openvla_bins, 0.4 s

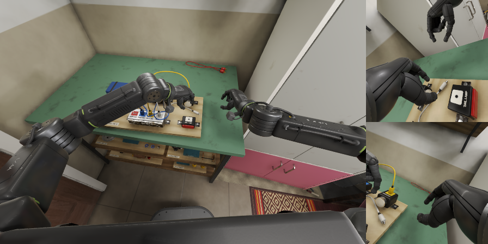R 161 -80 555, -35 12 93, 11 -98 16, 13, tips 12 21 104, 12 58 105, 5 37 63, -8 33 56, -18 33 50. L 18 -73 579, 22 47 86, -77 62 -14, 16, tips 12 -19 104, 13 -60 105, 5 -37 62, -8 -34 55, -18 -33 50. Base. Head -3 53. Camera 532, 0 -60 -80

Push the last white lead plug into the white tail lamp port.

99 130 149 105 117 166 43 128 128 128 128 128 128 128 128 128 128 128 128 128 128 128 128 123 134 86 134 89 53 128 128 128 128 128 128 128 128 128 128 128 128 128 128 128 128 128 128 128 128
